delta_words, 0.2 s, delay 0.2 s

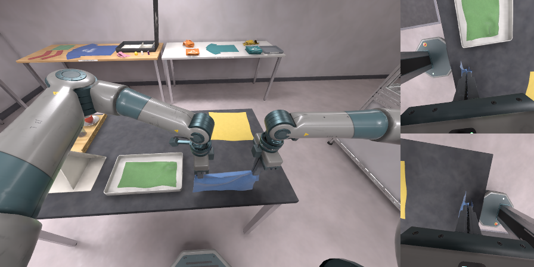R 228 546 314, 0 100 0, 6 0 -100, 3. L 0 546 301, 0 100 0, -5 0 100, 3. Base. Camera 684, 0 71 70, 100 0 0

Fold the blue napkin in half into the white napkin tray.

R left 1 down 29 away 14 tipaway 0 open 1 L left 1 down 29 away 14 tipaway 0 open 1 B500500500
